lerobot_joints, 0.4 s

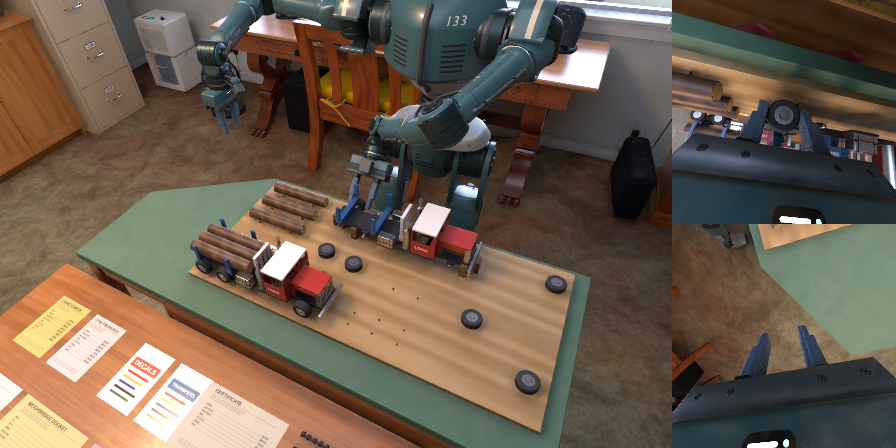R joints 74 100 -82 110 -90 82 -79, 314 -502 187, 0 0 -100, 100 0 0, 40. L joints 76 -18 -128 103 -145 94 -41, 318 -88 48, 71 1 -70, -1 100 0, 43. Torso joints 502. Base. Camera 1116 342 845, -61 -39 -69, -49 87 -6
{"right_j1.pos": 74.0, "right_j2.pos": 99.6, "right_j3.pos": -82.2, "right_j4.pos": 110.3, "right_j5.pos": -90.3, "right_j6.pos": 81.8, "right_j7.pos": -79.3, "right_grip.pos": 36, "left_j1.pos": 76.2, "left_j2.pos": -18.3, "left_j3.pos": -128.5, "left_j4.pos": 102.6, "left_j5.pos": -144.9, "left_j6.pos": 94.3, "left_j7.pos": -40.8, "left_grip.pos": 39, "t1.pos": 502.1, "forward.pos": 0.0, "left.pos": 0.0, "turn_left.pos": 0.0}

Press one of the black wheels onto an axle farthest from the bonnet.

{"right_j1.pos": 74.0, "right_j2.pos": 99.6, "right_j3.pos": -82.2, "right_j4.pos": 110.3, "right_j5.pos": -90.2, "right_j6.pos": 81.8, "right_j7.pos": -79.3, "right_grip.pos": 36, "left_j1.pos": 76.6, "left_j2.pos": -17.8, "left_j3.pos": -128.4, "left_j4.pos": 102.2, "left_j5.pos": -144.9, "left_j6.pos": 93.4, "left_j7.pos": -41.4, "left_grip.pos": 29, "t1.pos": 502.0, "forward.pos": 0.0, "left.pos": 0.0, "turn_left.pos": 0.0}
